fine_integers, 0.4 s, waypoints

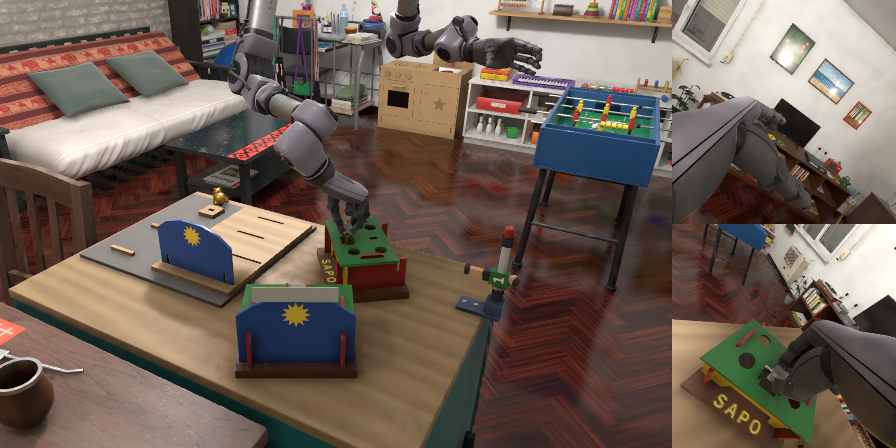R 436 -309 909, 5 3 -100, 35 94 4, 8, tips 15 32 125, 21 56 125, 5 54 126, -12 43 56, -28 40 51. L 431 186 1213, 83 -52 -18, -55 -81 -21, 96, tips 15 12 123, 26 -105 124, 5 -106 125, -16 -106 122, -40 -102 103. Base. Camera 1235 -946 1443, -71 53 -46, 59 80 2
43563,-30863,90868,5505,30521,594,793,1454,3206,12526,2121,5596,12522,500,5403,12570,-1181,4316,5550,-2777,4027,5101,43110,18581,121307,20935,-8514,18536,9600,1504,1200,12308,2592,-10543,12443,500,-10620,12530,-1612,-10639,12166,-3973,-10204,10317,0,0,0

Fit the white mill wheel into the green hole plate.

43741,-30908,89271,5271,30555,457,0,1535,4259,12276,2072,5065,12350,500,4769,12284,-1172,4324,5553,-2758,4038,5103,43108,18580,121309,20934,-8508,18535,9600,1500,1195,12310,2592,-10540,12445,500,-10616,12531,-1612,-10641,12165,-3972,-10202,10319,2,0,0
